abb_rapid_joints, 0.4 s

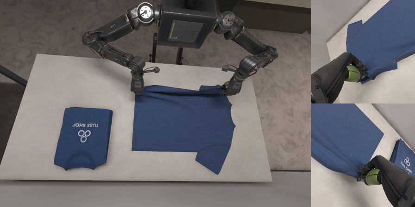R joints 55 63 -58 131 64 -91 59, 358 -228 891, -34 0 -94, 94 4 -34, 0, tips 15 38 126, 22 52 126, 4 53 127, -12 48 122, -28 49 110. L joints 61 63 -44 128 77 -105 56, 367 260 981, -35 -1 -94, -94 -2 35, 0, tips 13 -42 124, 22 -50 126, 5 -52 126, -12 -47 122, -27 -49 109. Torso joints 388. Base. Camera 730 -206 1740, -31 9 -95, -3 99 10
T_ROB_R: MoveAbsJ [55.0,63.0,-57.7,131.3,64.0,-91.0,59.3], vmax, fine, tool0;
T_ROB_R: g_MoveTo 0.0;
T_ROB_R: Set_thumb [15.0,38.2,125.7];
T_ROB_R: Set_index [22.3,52.2,126.2];
T_ROB_R: Set_middle [4.0,52.7,126.7];
T_ROB_R: Set_ring [-12.5,47.6,122.1];
T_ROB_R: Set_little [-28.0,48.7,109.5];
T_ROB_L: MoveAbsJ [61.2,63.3,-43.8,127.7,77.0,-104.5,56.2], vmax, fine, tool0;
T_ROB_L: g_MoveTo 0.0;
T_ROB_L: Set_thumb [13.4,-41.9,124.1];
T_ROB_L: Set_index [22.1,-50.5,125.7];
T_ROB_L: Set_middle [4.6,-52.2,125.6];
T_ROB_L: Set_ring [-12.4,-46.9,122.0];
T_ROB_L: Set_little [-27.2,-48.9,109.5];
Set_torso [387.5];
Set_base [0.0,0.0,0.0];

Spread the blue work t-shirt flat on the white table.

T_ROB_R: MoveAbsJ [56.4,58.9,-58.0,124.2,66.0,-94.8,63.2], vmax, fine, tool0;
T_ROB_R: Set_thumb [19.6,75.1,108.0];
T_ROB_R: Set_index [19.5,32.8,117.7];
T_ROB_R: Set_middle [4.8,40.7,120.4];
T_ROB_R: Set_ring [-12.5,47.5,122.0];
T_ROB_R: Set_little [-27.9,48.6,109.5];
T_ROB_L: MoveAbsJ [65.1,58.3,-51.6,116.8,74.3,-103.4,55.7], vmax, fine, tool0;
T_ROB_L: g_MoveTo 0.2;
T_ROB_L: Set_thumb [18.9,-72.9,108.3];
T_ROB_L: Set_index [18.9,-32.0,116.8];
T_ROB_L: Set_middle [4.7,-42.7,121.0];
T_ROB_L: Set_ring [-12.5,-46.8,122.0];
T_ROB_L: Set_little [-27.1,-48.8,109.5];
Set_base [0.3,0.0,0.0];
